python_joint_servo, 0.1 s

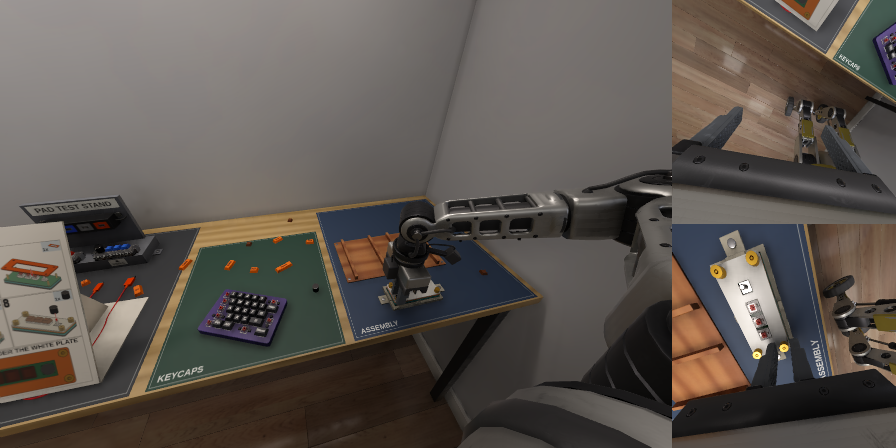R joints 83 78 -103 121 -102 74 155, 337 -330 859, 0 0 -100, -94 34 0, 19. L joints 0 115 17 129 -60 87 -139, 297 313 1080, 0 0 -100, 0 -100 0, 110. Torso joints 411. Base. Head -29 36. Camera 117 -42 1301, 71 -39 -58, -48 -88 0
right.servo_j([1.452, 1.369, -1.799, 2.116, -1.775, 1.291, 2.697])
right.gripper.move(0.019)
left.servo_j([0.003, 2.006, 0.291, 2.243, -1.055, 1.513, -2.418])
left.gripper.move(0.110)
torso.move(0.411)
base.move(0.000, 0.000, 0.000)
head.move(-0.499, 0.621)

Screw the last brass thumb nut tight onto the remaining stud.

right.servo_j([1.451, 1.369, -1.798, 2.116, -1.775, 1.291, 2.645])
right.gripper.move(0.026)
head.move(-0.498, 0.621)
